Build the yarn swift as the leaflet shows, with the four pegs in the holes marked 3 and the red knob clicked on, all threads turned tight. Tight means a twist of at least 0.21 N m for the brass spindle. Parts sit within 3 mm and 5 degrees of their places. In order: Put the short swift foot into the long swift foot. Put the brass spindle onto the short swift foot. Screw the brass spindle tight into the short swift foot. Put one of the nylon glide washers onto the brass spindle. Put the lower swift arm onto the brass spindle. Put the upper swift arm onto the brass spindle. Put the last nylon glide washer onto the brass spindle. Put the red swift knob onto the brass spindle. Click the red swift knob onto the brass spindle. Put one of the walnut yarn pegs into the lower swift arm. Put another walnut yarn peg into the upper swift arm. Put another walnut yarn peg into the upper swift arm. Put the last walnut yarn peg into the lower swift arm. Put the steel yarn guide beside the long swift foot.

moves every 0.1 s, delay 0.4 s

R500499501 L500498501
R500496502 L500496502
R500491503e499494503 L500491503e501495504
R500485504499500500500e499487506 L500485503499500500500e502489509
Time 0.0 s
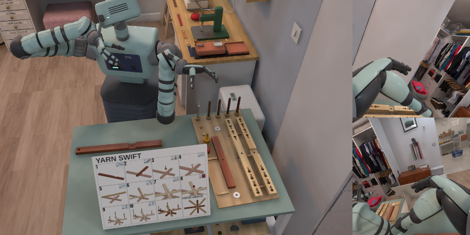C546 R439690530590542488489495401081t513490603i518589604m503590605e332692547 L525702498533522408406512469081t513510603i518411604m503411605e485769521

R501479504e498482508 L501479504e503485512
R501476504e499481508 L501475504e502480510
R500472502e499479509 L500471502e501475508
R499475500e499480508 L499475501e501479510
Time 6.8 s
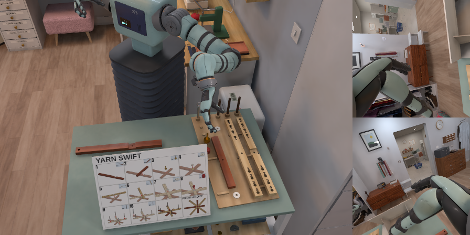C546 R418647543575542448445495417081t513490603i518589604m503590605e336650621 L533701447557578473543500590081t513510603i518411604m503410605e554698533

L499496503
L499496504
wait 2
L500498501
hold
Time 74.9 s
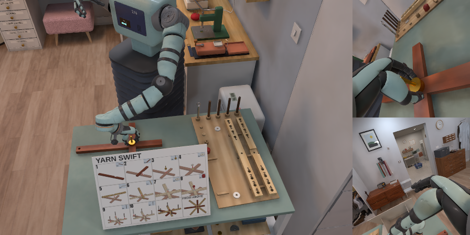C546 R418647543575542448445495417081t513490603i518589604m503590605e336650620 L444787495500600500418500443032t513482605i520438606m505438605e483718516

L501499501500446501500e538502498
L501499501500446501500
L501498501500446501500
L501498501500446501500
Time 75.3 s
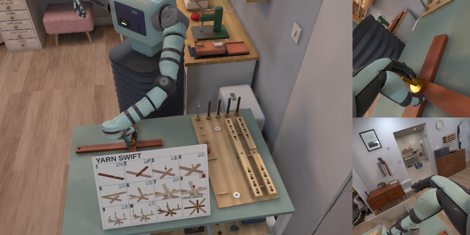C546 R418647543575542448445495417081t513490603i518589604m503590605e336650620 L444787495501600500469500405038t513486604i520435606m505435605e487718515

L501499501499446501500
L501499501499446501500
L501498502499447501500
L501498502499448501500
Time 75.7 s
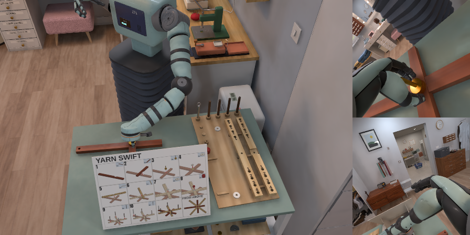C546 R418647543575542448445495417081t513490603i518589604m503590605e336650620 L444787495501600500549499413038t513486604i520435606m505435605e506719516

L499499502499453502500
L498498504500461502500
L499497503499470502500t500494500i500506500m500505500
L499498502499479501500
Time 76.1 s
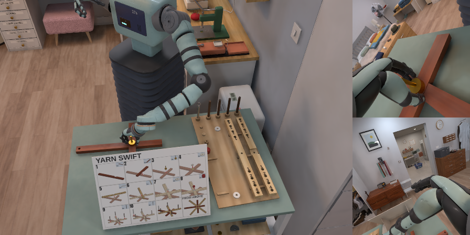C546 R418647543575542448445495417081t513490603i518589604m503590605e336650620 L445787495502600500597498476039t513486604i520435606m505435605e525718521

L500498501499488500500i500506500m500505500
Lt500498500i500506500m500505500
L499499501499499500500t500501500i500506500m500505500
L499499501t500501500i500506500m500505500
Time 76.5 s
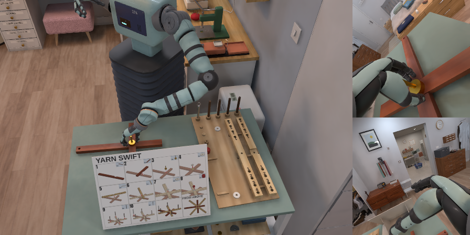C546 R418647543575542448445495417081t513490603i518589604m503590605e336650620 L444787495500600501594499535037t513485605i520436606m505436605e532719525

Li500507500m500505500
Lt500496499i499502499m500501499
L501500502t501490498i499504498m500502498
L501501502500504500500t501483497i499506498m500504498
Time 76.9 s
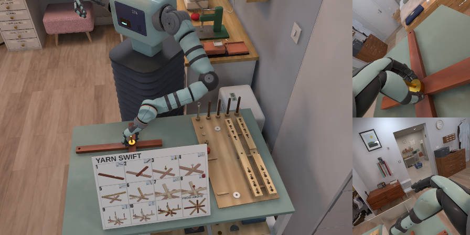C546 R418647543575542448445495417081t513490603i518589604m503590605e336650620 L444787495500600500589500546026t513482605i520444606m505442605e532722527

L500501502500511500500t501483496i499507498m500506498
L500500501500520500500i499508497
L500500501501529500500m500507498
L500500500500534499500e487487486
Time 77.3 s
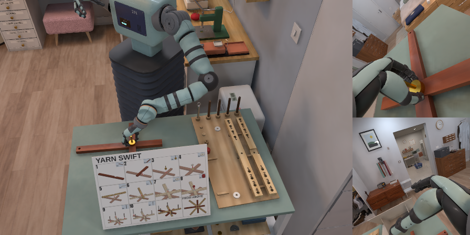C546 R418647543575542448445495417081t513490603i518589604m503590605e336650620 L444787495500600500589500546025t512482604i520446606m505444605e532722527

L500500500500535500500i498508498
L500499501501536500500
L500499501501537500500
L499499500500537501500
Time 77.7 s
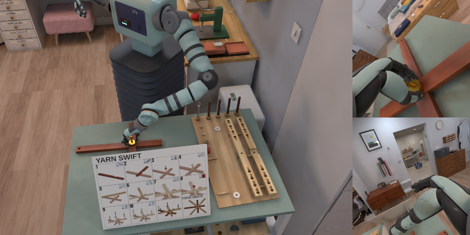C546 R418647544575542448445495417081t513490603i518589604m503590605e336650620 L444788495500600500598500518023t512480604i520446605m505444605e530716522

L499499500500536500500
L499499501500536500500
L499499501501536500500
L499499501500536499500
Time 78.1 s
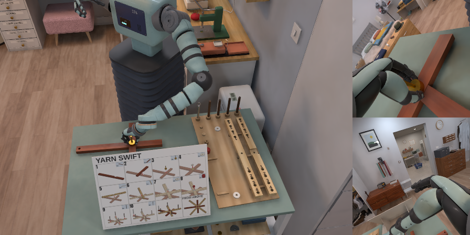C546 R418647544575542448445495417081t513490603i518589604m503590605e336650620 L444787495501600500594499465023t514480604i520446605m505445605e523716519

L499499501500537499500
L499499502500537499500t498486496m500506498
L499499502500536499500
L499499502500536500500
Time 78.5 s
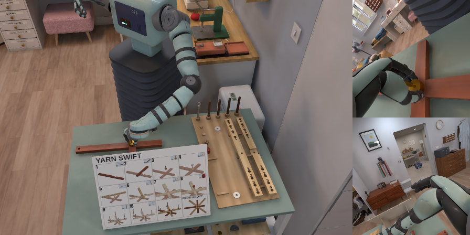C546 R418647543575542448445495417081t513490603i518589604m503590605e336650620 L444787495499600500563501422023t514480604i520446605m505445605e511718516

L499499501500536500500
L499499502499536499500
L499499502499537499500
L499499502500537499500
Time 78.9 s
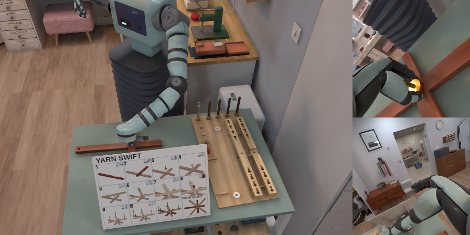C546 R418647543575542448445495417081t513490603i518589604m503590605e336650620 L444788495500600500513500401023t513481604i520446605m505445605e496717514

L499499502500536500500
L499499502500534500500
L500499502500529499500
L500499502499523499500t499492499i500504499m500503499
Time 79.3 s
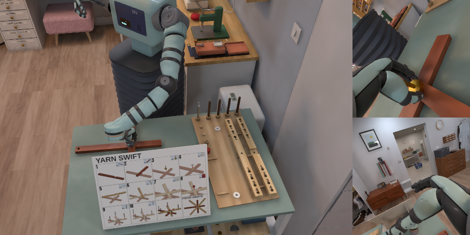C546 R418647543575542448445495417081t513490603i518589604m503590605e336650620 L444788495500600500460500408023t513481604i520446605m505445605e486717515

L500499502499516500500t500499500i500501500m500501500
L500498502500509500500t500501500i500499500m500499500
Lt500501500i500498500m500498500
L500497501500499500500t500501500i500498500m500497500
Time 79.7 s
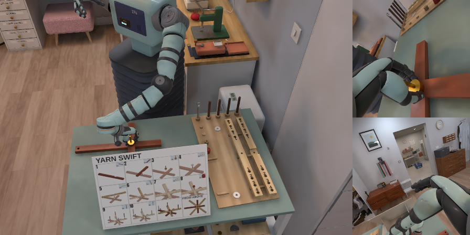C546 R418647543575542448445495417081t513490603i518589604m503590605e336650620 L444788495500600500421500438023t513481604i520446605m505445605e482717516

L500497501500495500500t499502500i500497500m500497500
L501497502500488500500t499506500i500491500m500493500
L501497502500478500500t499505500
L501498501500466501500t500502500
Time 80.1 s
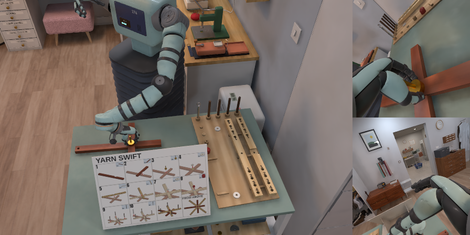C546 R418647543575542448445495417081t513490603i518589604m503590605e336650620 L444788495500600500413500451026t513483604i520445606m505444605e482718516

L501499501500455501500t500499500
L501498501500449500500m500499500
L501498501500447500500e527499496
L501498501500446501500
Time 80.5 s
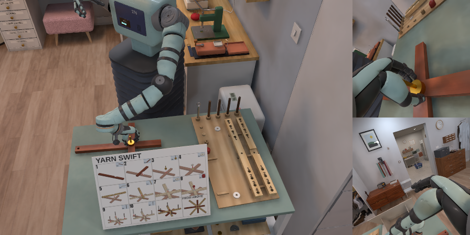C546 R418647544575542448445495417081t513490603i518589604m503590605e336650620 L444787495500600500424500435037t513487604i520437606m505438605e483717515

L501499501500446501500
L501499501500446501500
L501498500500446501500
L501498500499445501500e548497509
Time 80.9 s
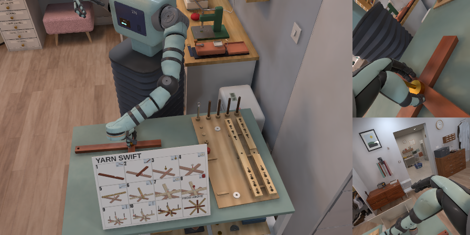C546 R418647543575542448445495417081t513490603i518589604m503590605e336650620 L444787495501600500487500401039t513486604i520435606m505436605e491716514

L501499501499445501500
L501499502499448501500
L500498502499452501500
L500498502499455502500
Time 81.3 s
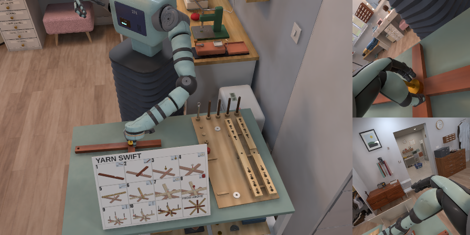C546 R418647543575542448445495417081t513490603i518589604m503590605e336650620 L444787495501600500563499423039t513486604i520435606m505435605e511718516

L499498503500460502500
L498497503499467502500t500497500i500504500m500502500
L499498501499476501500t500495500i500506500m500505500
L500498501499485501500t500495500i500506500
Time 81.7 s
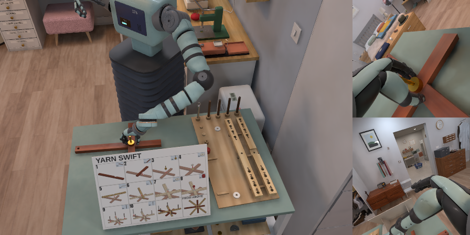C546 R418647543575542448445495417081t513490603i518589604m503590605e336650620 L445787495502600500600498490039t513486604i520435606m505435605e527713519

L500498501499493500500t500495500i500506500m500505500
Lt500496500i500501499m500505500
Lt500496500m500499500
Lt500499500
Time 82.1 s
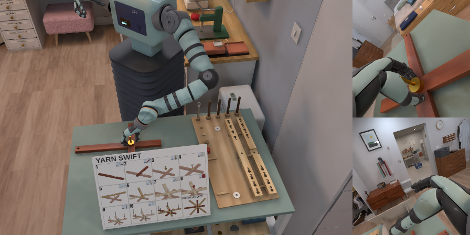C546 R418647543575542448445495417081t513490603i518589604m503590605e336650620 L444787495500600501592499540034t513484604i520438606m505437605e531716523

L501499502t500494499i499506500m500503499
L500502502t501483495i498512498m500510497
L500505502500501500500t503473490i498517496m499515495
L500504502500508500500t504469487i498518494m499515494
